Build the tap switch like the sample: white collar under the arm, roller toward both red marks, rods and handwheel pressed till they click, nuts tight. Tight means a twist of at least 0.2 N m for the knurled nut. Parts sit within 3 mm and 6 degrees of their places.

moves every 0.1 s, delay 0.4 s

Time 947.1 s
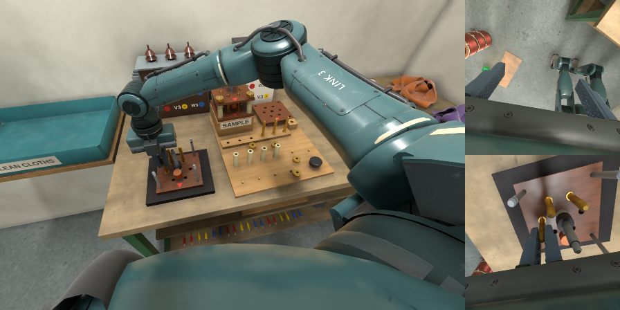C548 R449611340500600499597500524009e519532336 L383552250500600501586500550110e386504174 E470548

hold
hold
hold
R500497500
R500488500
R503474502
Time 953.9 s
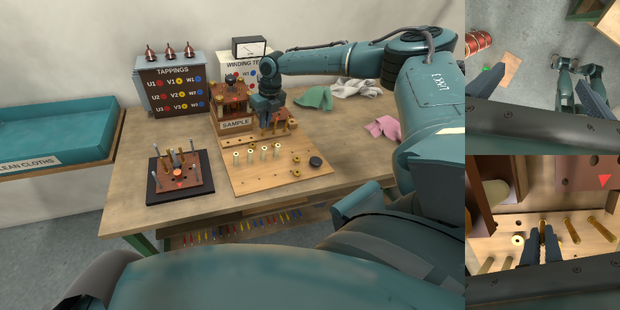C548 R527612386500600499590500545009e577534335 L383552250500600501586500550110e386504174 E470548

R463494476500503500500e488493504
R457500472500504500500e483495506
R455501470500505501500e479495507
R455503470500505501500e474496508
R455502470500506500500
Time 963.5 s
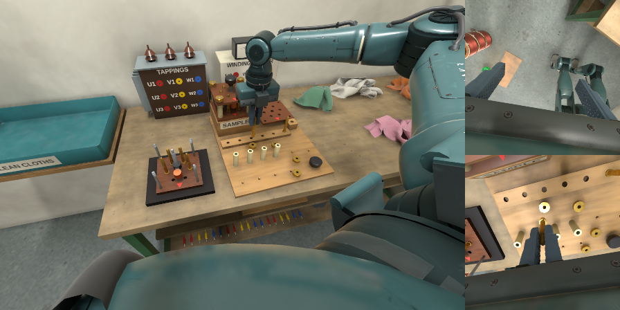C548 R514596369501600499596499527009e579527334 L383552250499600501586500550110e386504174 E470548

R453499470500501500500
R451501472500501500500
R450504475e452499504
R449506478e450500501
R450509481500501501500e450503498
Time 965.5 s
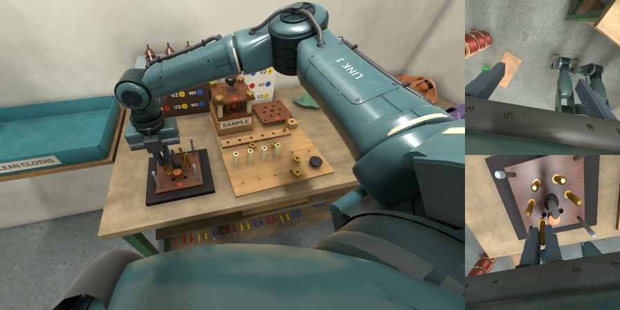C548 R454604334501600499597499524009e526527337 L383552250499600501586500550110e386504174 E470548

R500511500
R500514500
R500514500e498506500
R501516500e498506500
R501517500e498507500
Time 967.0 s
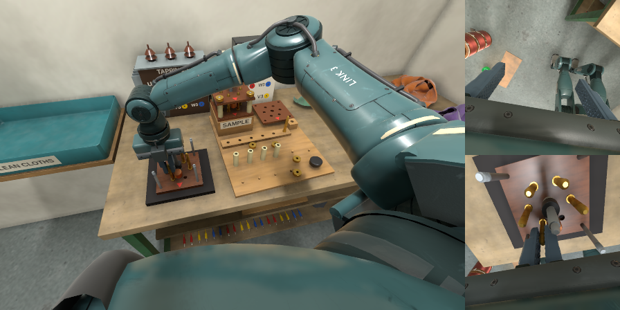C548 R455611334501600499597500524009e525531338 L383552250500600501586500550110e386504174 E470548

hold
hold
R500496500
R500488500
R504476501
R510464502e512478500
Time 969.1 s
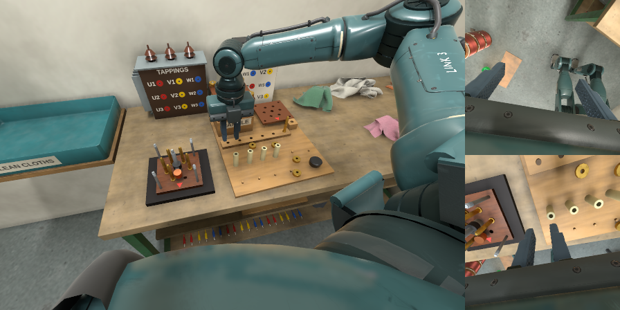C548 R500596354500600498597500525024e570524337 L383552250500600501586500550110e386504174 E470548

R542504533500499500500e514503493
R542504532
R542504533
R542505532
R541504532500499499500
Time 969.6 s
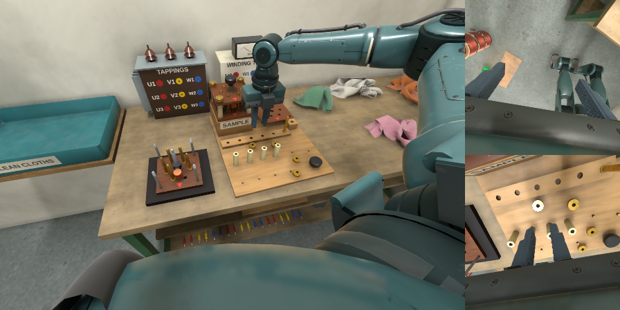C548 R522597371500600499596500527024e583528332 L383552250500600501586500550110e386504174 E470548

R534503527
R524502519
R513501511501500500500e499497500
R505500504e499497501
R501500501
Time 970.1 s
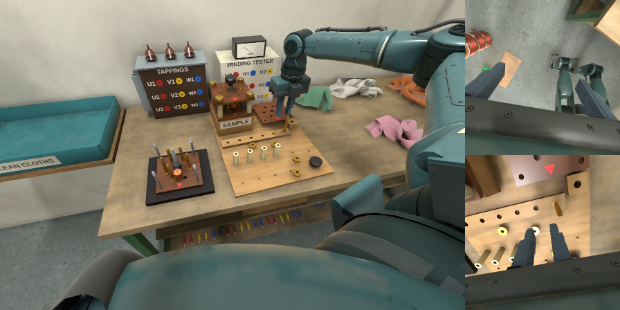C548 R544600389500600498596500528024e587531330 L383552250499600501586500550110e386504174 E470548

hold
hold
R500505500
R500511500
R500520500
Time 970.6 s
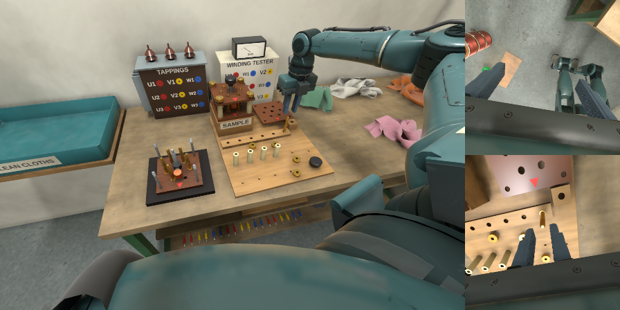C548 R549600392500600499596500528024e587531330 L383552250499600501586500550110e386504174 E470548

R500525500
R501522500501500501500
R501515500
R500509500
R500505500
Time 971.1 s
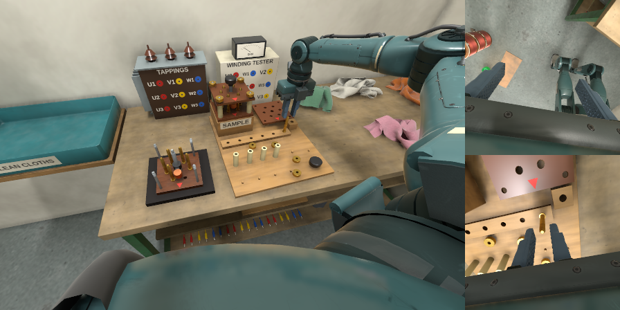C548 R549606392500600499596500528024e587532330 L383552250500600501586500550110e386504174 E470548

R500502500
hold
R500500500500500500476
hold
hold
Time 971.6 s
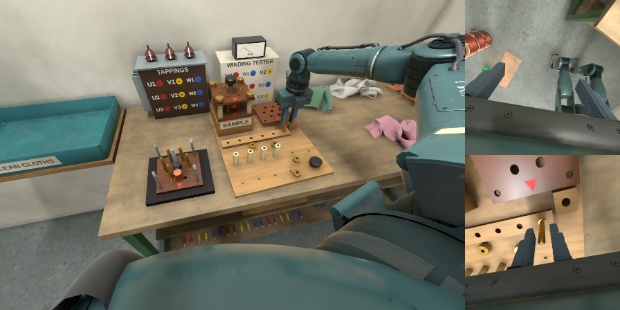C548 R549612392499600500596501528024e586535331 L383552250500600501586500550110e386504174 E470548

hold
hold
hold
hold
hold
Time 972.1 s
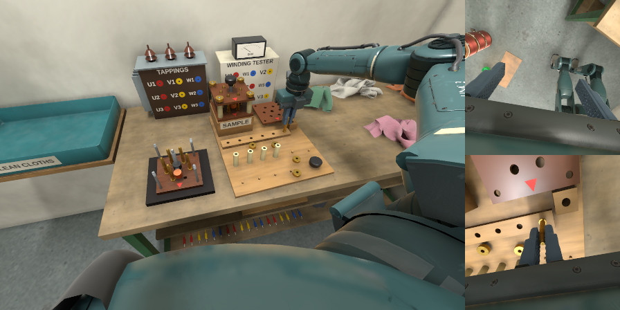C548 R549613392499600500596501528009e586535331 L383552250500600501586500550110e386504174 E470548

R500492500
R499483499
R492474495
R483472489
R470479481e498490501
R459490474e494491503
R454496471499501500500e490492505
R453498470e487495507
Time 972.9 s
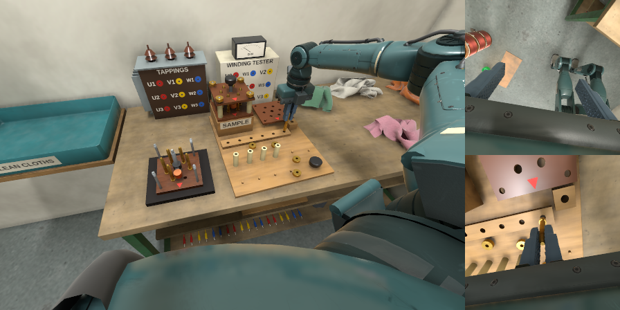C548 R548606392499600500596501528009e587533330 L383552250499600501586500550110e386504174 E470548

R453498470500501500500e484494508
R453498470
R453497470
R453498469500501501500
R452498470e471493510
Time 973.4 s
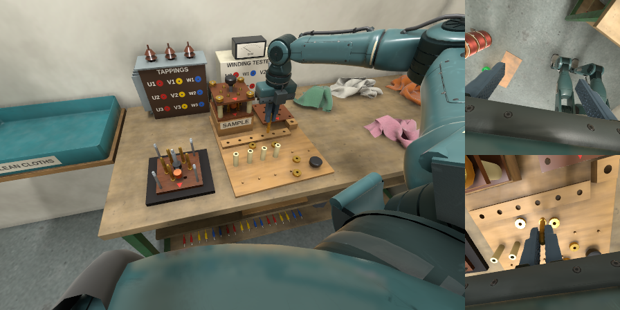C548 R528600379500600499596500527009e584529331 L383552250499600501586500550110e386504174 E470548

R453498470500501500500e467492510
R453497470e465493509
R453497470500501500500e462495508
R453498470e460495506
R453498470e458496504
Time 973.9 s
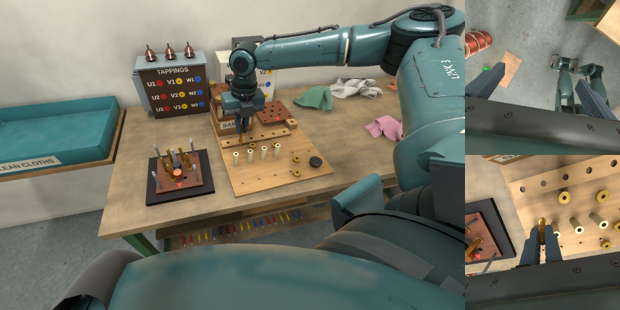C548 R504599363500600500597500526009e572526336 L383552250499600501586500550110e386504174 E470548

R455498471499501500500e458498502
R457497472e458497499
R467498478
R478498486
R489499494
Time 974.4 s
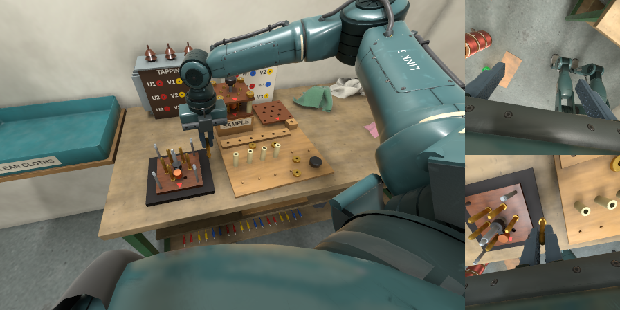C548 R479598347501600501597499525009e551523340 L383552250499600501586500550110e386504174 E470548

hold
R500500500
hold
R500501500
R500507500
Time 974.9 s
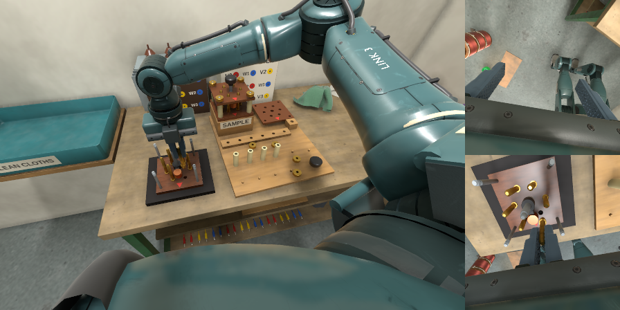C548 R464597337501600500597499524009e537522339 L383552250500600501586500550110e386504174 E470548

R500515500
R500521500
R500522500
R499517499
R498510499
R498506500
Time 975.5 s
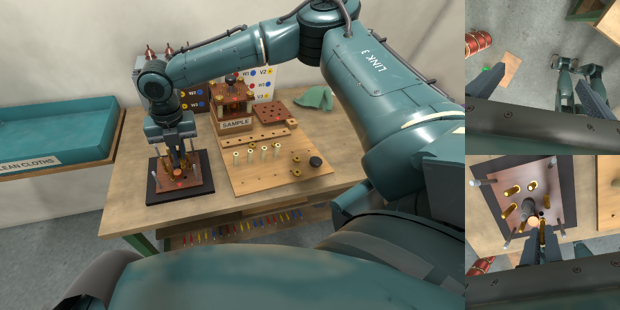C548 R464600337500600500597500524009e536524339 L383552250499600501586500550110e386504174 E470548

R499507500
R499511500
R500514500
R500514500501500500500e497505500
R500515500e497505500
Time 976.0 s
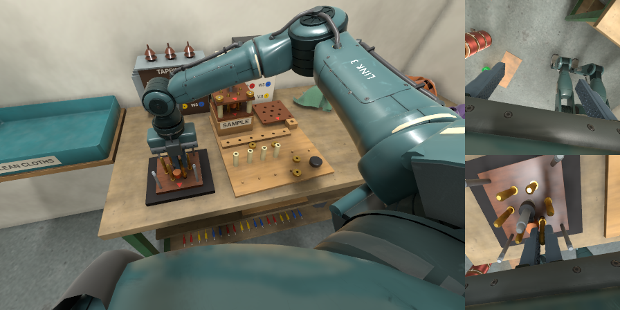C548 R463608336501600500597499524009e534528340 L383552250500600501586500550110e386504174 E470548

R500516500e498505500
R501515500
R501509500
R500504500
R500499499
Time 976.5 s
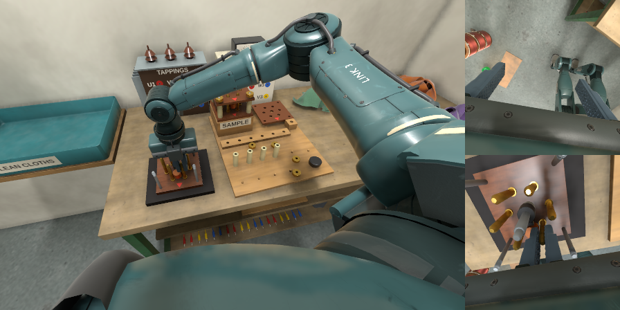C548 R463612337500600501597499524009e533530340 L383552250499600501586500550110e385504175 E470548

R500495499
R500494499
hold
hold
R500494500499500500511
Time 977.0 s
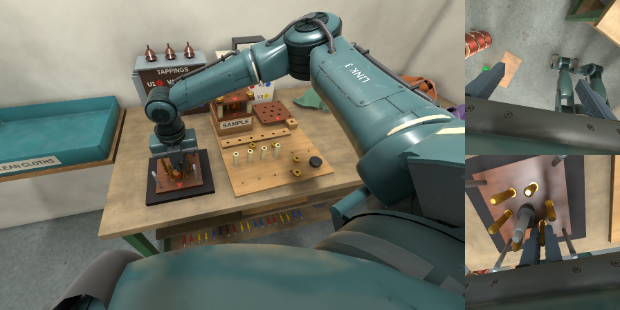C548 R463612337500600501597499524009e533530340 L383552250500600501586500550110e386504174 E470548

hold
hold
R501501500
R501497500
R501490500
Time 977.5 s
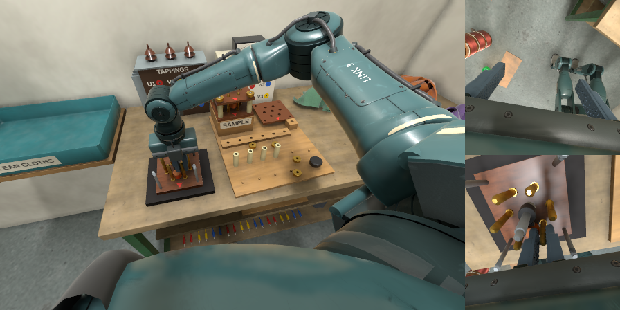C548 R463611336500600501597500524017e534530340 L383552250499600501586500550110e386504174 E470548

R505479502500500500512
R513468505
R521467507e523480499
R527476510
R532487512500499500500
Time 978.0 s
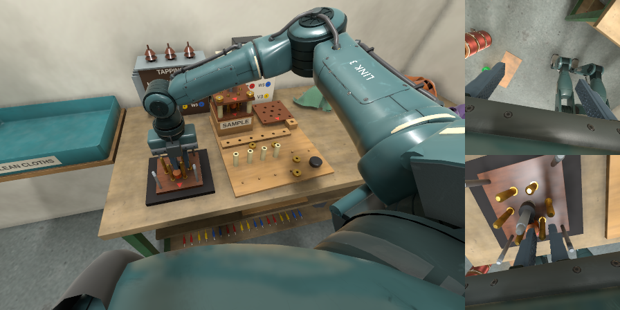C548 R464607337500600500597500524020e534528340 L383552250500600501586500550110e386504174 E470548

R536495514
R540503516499498500500
R543513518499498500500
R542522517500498500500e537510495
R540526516500498500500e532509494
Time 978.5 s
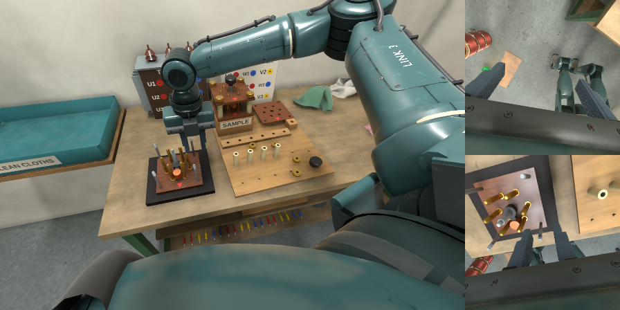C548 R476595342500600501597500525032e548521340 L383552250500600501586500550110e386504174 E470548

R533524513e524511495
R523518509500499500500
R513510505
R505504502
hold
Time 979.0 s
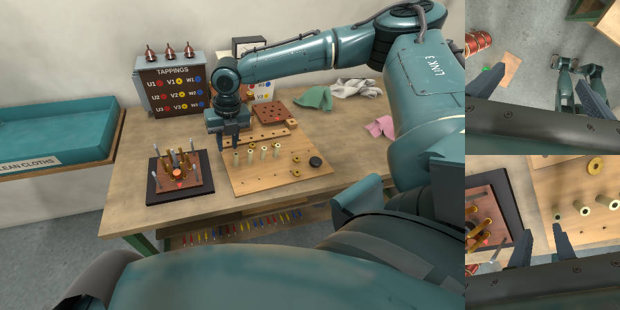C548 R498604350499600500596501528032e567526338 L383552250500600501586500550110e386504174 E470548

hold
hold
R499509501500500499500
R499518501
R500523501
R500521501500500499500
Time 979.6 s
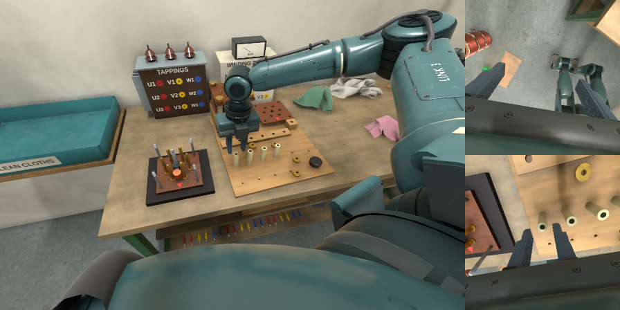C548 R502608352499600500596501529032e573529337 L383552250500600501586500550110e386504174 E470548

R500515500
R500508500
R500502500
hold
R500500500500500500468
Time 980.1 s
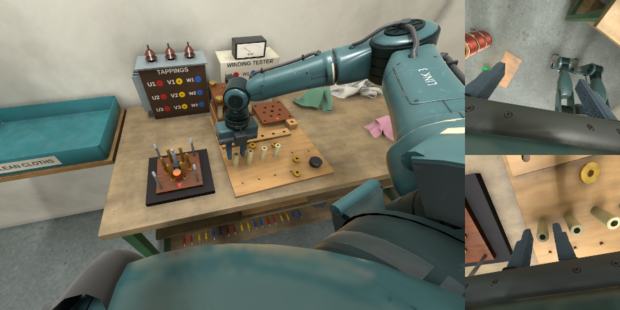C548 R502616353500600499596500529032e570532338 L383552250499600501586500550110e386504174 E470548

hold
R500500500
hold
hold
hold
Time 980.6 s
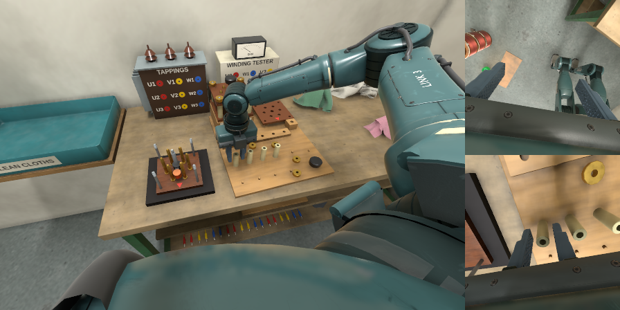C548 R502618353501600500596499529028e569533338 L383552250499600501586500550110e386504174 E470548

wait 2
R500491500
R499481500
R496465500e504482497
R491455500
R479453500
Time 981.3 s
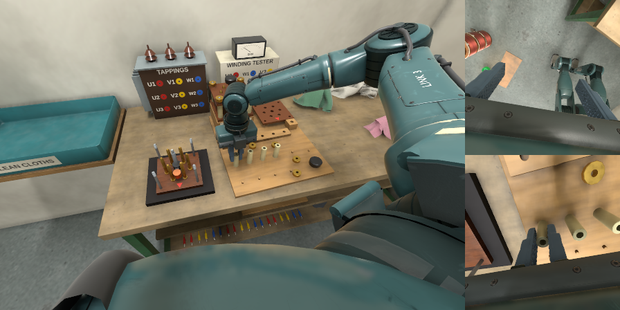C548 R502618353501600499596499529017e569533338 L383552250500600501586500550110e386504174 E470548

R466461500499501500500
R454474501
R447487501500501500500e450493507
R444495501501501500500e446495504
R443498501501502501500e445499501
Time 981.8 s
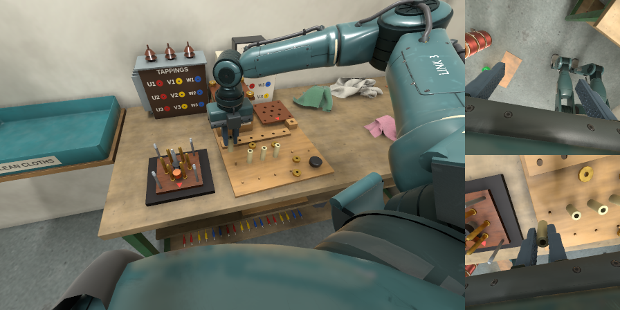C548 R496598353501600500596499529017e568525337 L383552250499600501586500550110e386504174 E470548

R443499501500502501500e445502497
R444499501500502500500e445506493
R445498501e445508489
R448499501501501501500
R459499501501501501500
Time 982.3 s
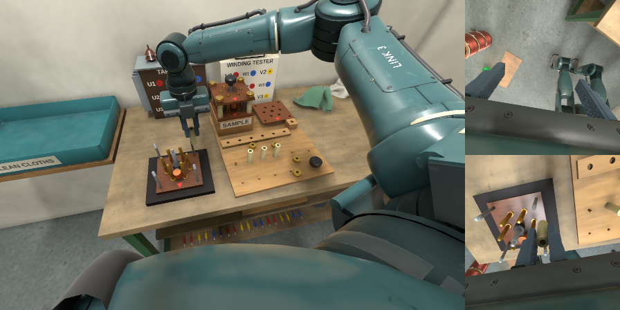C548 R468593353501600499597499526017e543522340 L383552250499600501586500550110e386504174 E470548

R473500501
R488499501
hold
R500500501
hold
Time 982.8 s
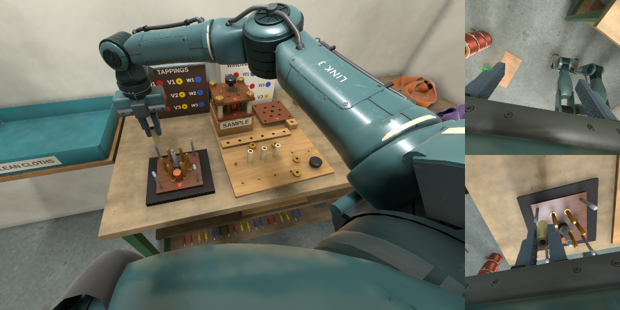C548 R443592353501600499597499524017e515526334 L383552250499600501586500550110e386504174 E470548

hold
R500504500
R500509500
R500511500
R500513500
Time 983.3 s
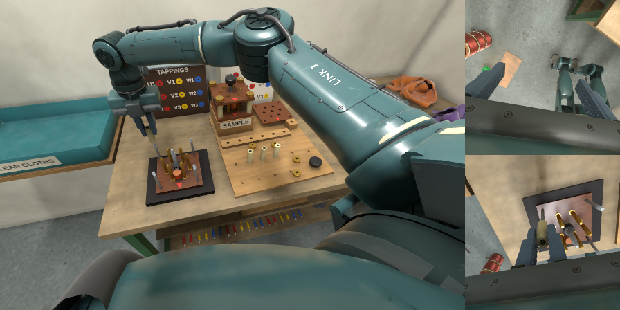C548 R441592353501600500597500524017e512527332 L383552250500600501586500550110e386504174 E470548

R500522500
R500532500
R500536501e495517499
R500534500e497515498
R500525500
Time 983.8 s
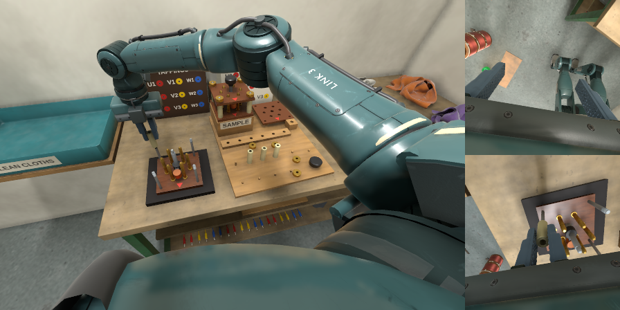C548 R441597353501600500597500524017e512529332 L383552250500600501586500550110e386504174 E470548

R500515500
R500506500
R500502500
hold
hold
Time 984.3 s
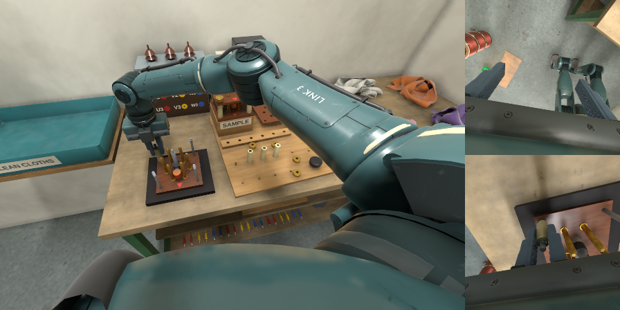C548 R441613353501600499597499524017e510538332 L383552250500600501586500550110e386504174 E470548

R500500500500500500511
hold
hold
hold
R500498500
R500492500
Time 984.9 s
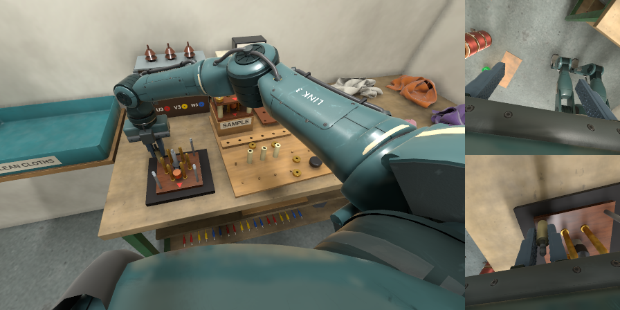C548 R441614353501600500597500524022e509539332 L383552250499600501586500550110e386504174 E470548

R500483500
R503468500
R508457500500500500504
R518458500e523471508
R528467500e531474510
R534478501e536480510
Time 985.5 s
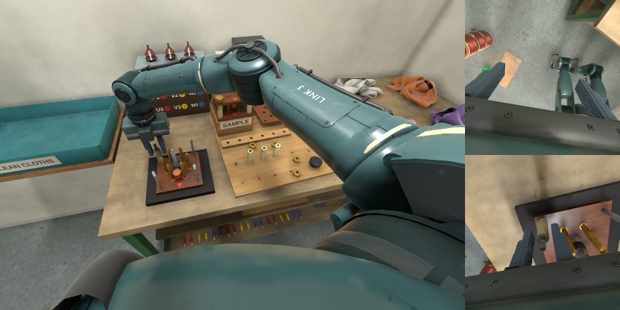C548 R441611353500600500597500524028e510537332 L383552250500600501586500550110e386504174 E470548

R536487501499499500500
R541495501
R548500502500499500500
R552507502500499499500
R552513502e548501502
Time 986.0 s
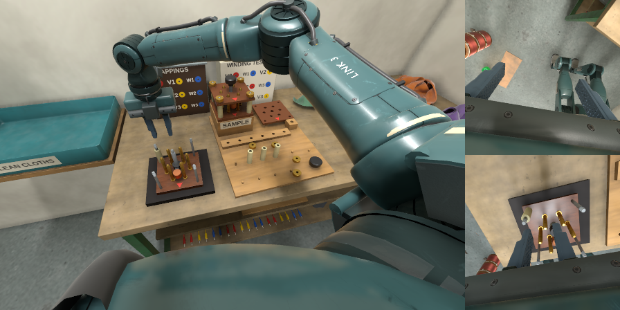C548 R451593353500600500597500524032e523524336 L383552250500600501586500550110e386504174 E470548

R552517502499499499500e547502499
R551518501499498500500e545506497
R551519501e546508494
R551519502e546509491
R550518502500499500500e542508489
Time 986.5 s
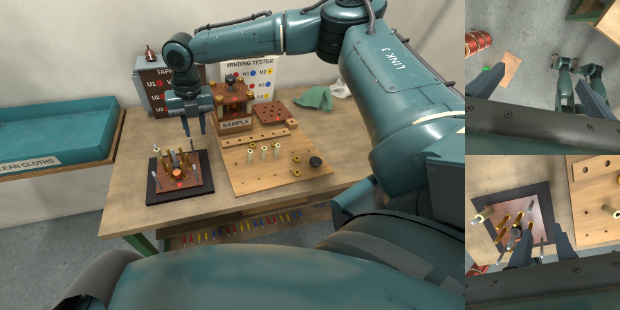C548 R476594354500600500597500526032e548523340 L383552250500600501586500550110e386504174 E470548

R547517501500499499500e538510488
R535512501e530508489
R523508501e519504492
R511504501
hold
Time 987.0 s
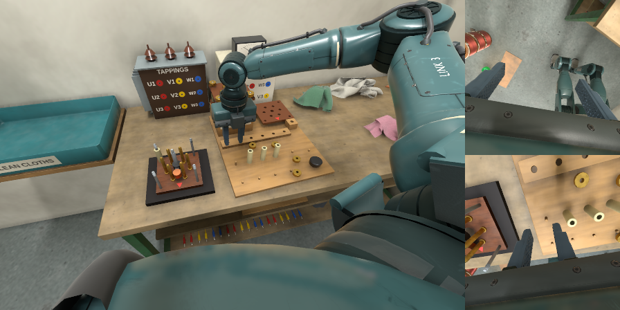C548 R503603355500600499596500528032e572527336 L383552250500600501586500550110e386504174 E470548

hold
hold
R500510500
R500520500
R500525500
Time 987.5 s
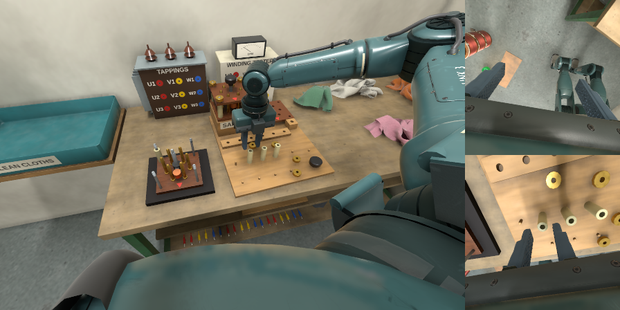C548 R514607356501600499596500528032e581529333 L383552250500600501586500550110e386504174 E470548

R500522500
R500515500
R500508500
hold
hold
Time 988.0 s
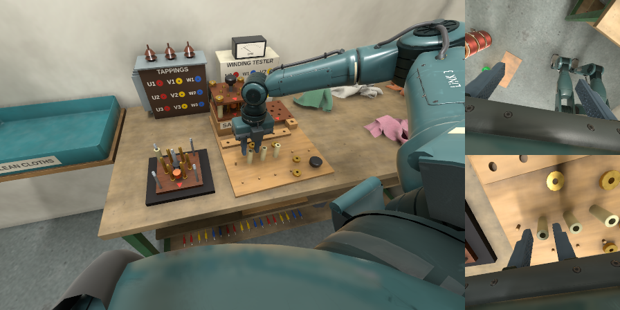C548 R514615356501600499596499528032e580531334 L383552250499600501586500550110e386504174 E470548

R500500500500500500468
hold
hold
hold
hold
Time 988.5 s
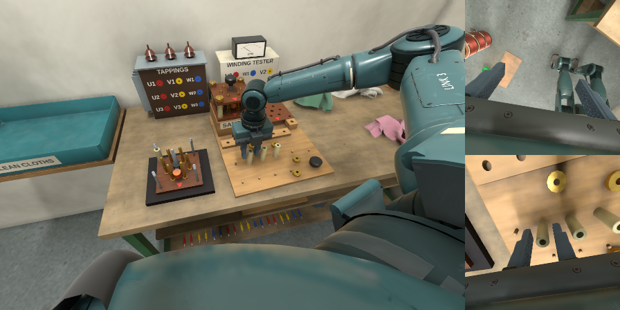C548 R514618356501600499596499528031e579533334 L383552250499600501586500550110e386504174 E470548

hold
R500491500
R499480500
R495465500
R488456501e498482499
R473458502e483479505
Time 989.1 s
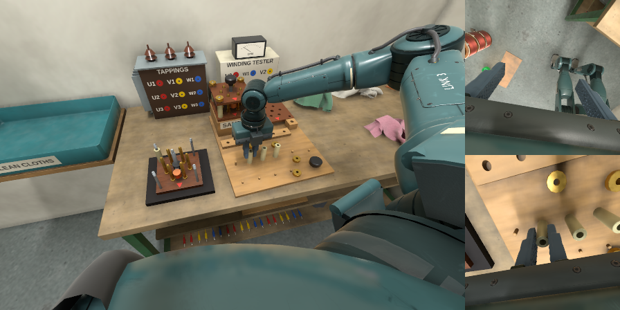C548 R514618356501600499596499528017e579533335 L383552250500600501586500550110e386504174 E470548

R459467503500501500500
R449478504
R446484504500502500500
R445487504
R445487504500502501500e449494505
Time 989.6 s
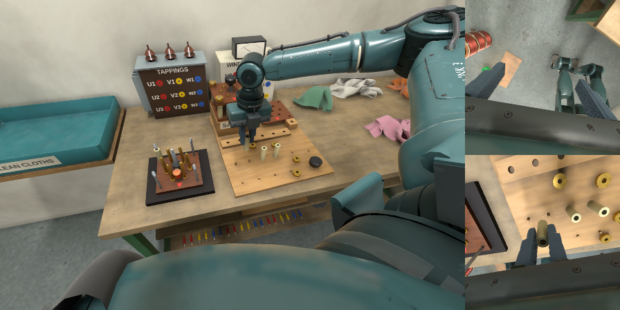C548 R508601357501600499596500528017e577526335 L383552250499600501586500550110e386504174 E470548

R449489504501502501500e452496502
R456491504e458497499
R470500502
R484508502
R495509501
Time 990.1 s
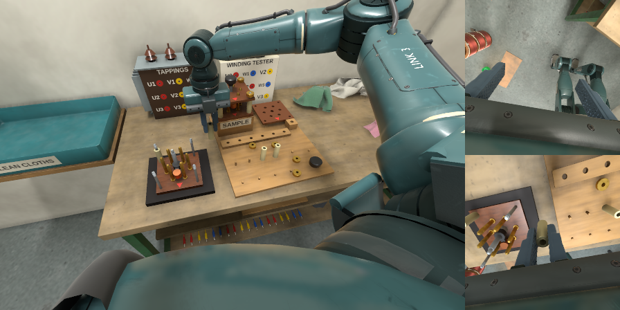C548 R481592358501600499597499525017e551522340 L383552250499600501586500550110e386504174 E470548

hold
hold
hold
R500504500
R501508501
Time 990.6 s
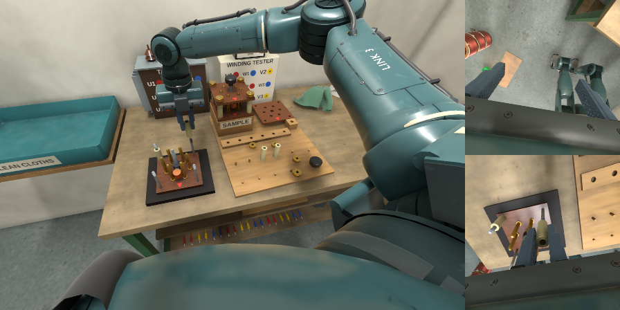C548 R467592359501600500597500524017e538523339 L383552250499600501586500550110e386504174 E470548

R501511500500501499500
R500513500
R499522500500500500500
R500532501
R501536500e495517502
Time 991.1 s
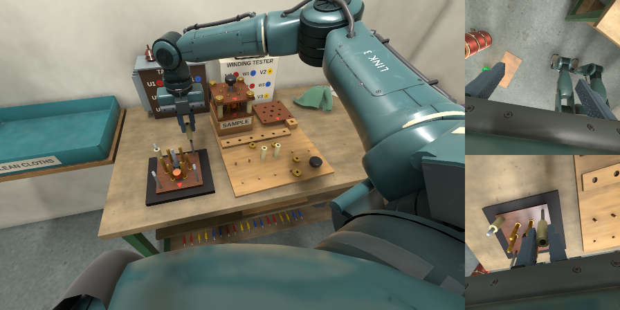C548 R467594359501600500597499524017e538524340 L383552250499600501586500550110e386504174 E470548

R500533500e494515501
R500524500e496509500
R500516499
R500507500
hold
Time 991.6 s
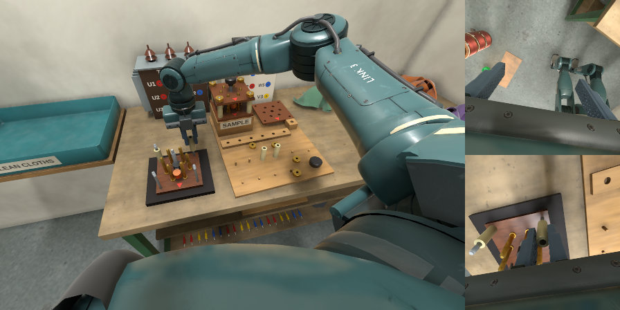C548 R467609359501600500597499524017e536531340 L383552250499600501586500550110e386504174 E470548

hold
R500500500500500500511
hold
hold
hold
R500498500
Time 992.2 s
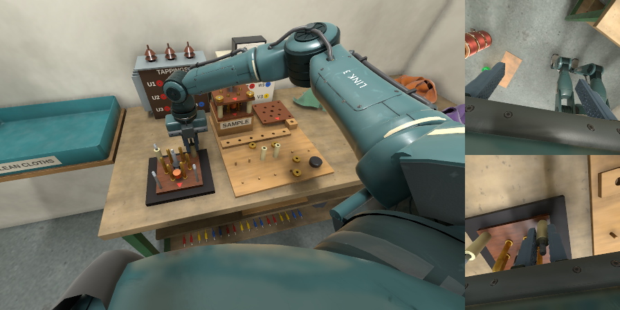C548 R467614359501600500597499524017e535534340 L383552250500600501586500550110e386504174 E470548

R500491500
R501480500500500500504
R507466500
R515457500
R528461500
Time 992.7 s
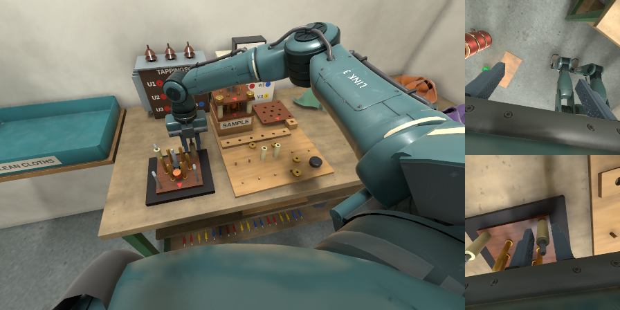C548 R467614359501600500597499524028e535533340 L383552250500600501586500550110e386504174 E470548

R538472499e539482498
R541484500499499500500e540489497
R541493500e538496496
R546502500499499499500e542502494
R553507499500498500500e549504490
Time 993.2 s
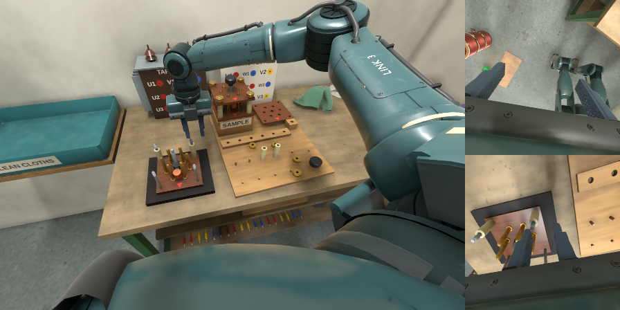C548 R473597359501600500597499524032e544525340 L383552250500600501586500550110e386504174 E470548

R555514499500498500500e548508488
R554520500e547511485
R551525500499499499500e542514484
R547525500e536515484
R537521499500499500500e527510486
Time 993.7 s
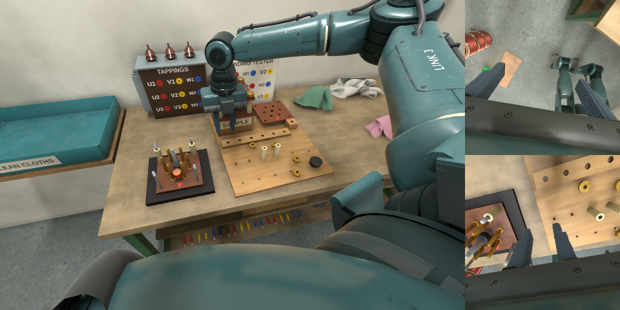C548 R497594359501600499597500526032e567523337 L383552250500600501586500550110e386504174 E470548

R525514500
R512506500
hold
hold
hold
